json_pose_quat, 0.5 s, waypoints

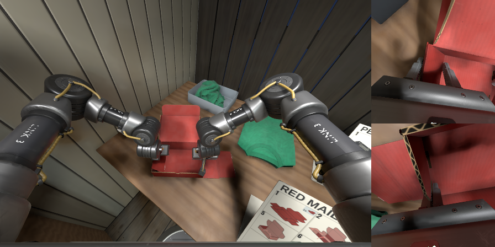R 477 -85 21, 31 0 -95, 0 100 0, 2. L 501 127 45, 47 -2 -88, -4 -100 0, 50. Base. Head 0 48. Camera 127 0 663, 68 0 -74, 0 -100 0
{"right": {"position": [0.477, -0.085, 0.021], "rotation": [0.158, 0.000, 0.987, -0.001], "gripper": 0.002}, "left": {"position": [0.501, 0.127, 0.045], "rotation": [0.007, 0.969, -0.021, 0.245], "gripper": 0.050}, "base": [0.000, 0.000, 0.000], "head": [0.000, 0.831]}

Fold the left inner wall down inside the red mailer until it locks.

{"right": {"position": [0.475, -0.085, 0.010], "rotation": [0.155, -0.003, 0.988, -0.001], "gripper": 0.000}, "left": {"position": [0.503, 0.144, 0.040], "rotation": [0.006, 0.968, -0.022, 0.248], "gripper": 0.001}}
